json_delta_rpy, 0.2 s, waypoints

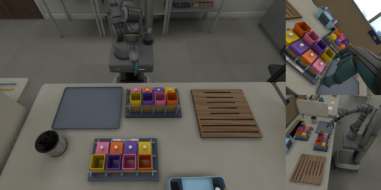R 369 89 188, 0 0 -100, 100 1 0, 41, tips 13 3 104, 13 76 105, 6 36 62. Base. Camera 856 127 694, -55 -1 -83, 0 100 -1

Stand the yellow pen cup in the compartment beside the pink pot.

{"done": true}
